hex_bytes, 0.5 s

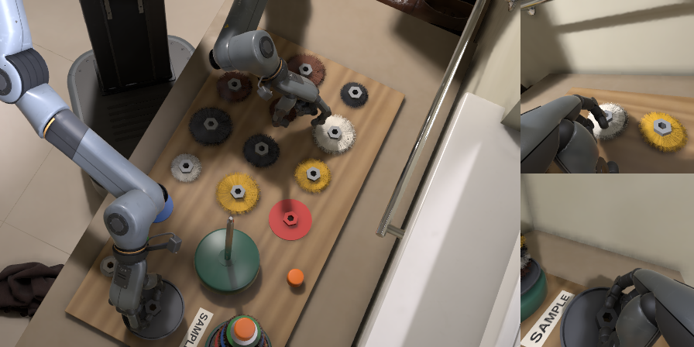R -116 1409 289, 38 91 -16, -48 5 -88, 12, tips 17 26 108, 26 64 109, 6 44 69, -13 40 61. L 178 1405 693, 3 91 -41, -98 -6 -20, 29, tips 17 -15 108, 27 -77 109, 6 -44 75, -13 -40 67. Base. Camera 1463, 6 92 38, 100 -7 0

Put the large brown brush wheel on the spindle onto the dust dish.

B386ED42C99B7BA473FFF8008008008008008008008017C37FF80D7DC3DD610693959827509B27800800800800800800800800800800800800800800800
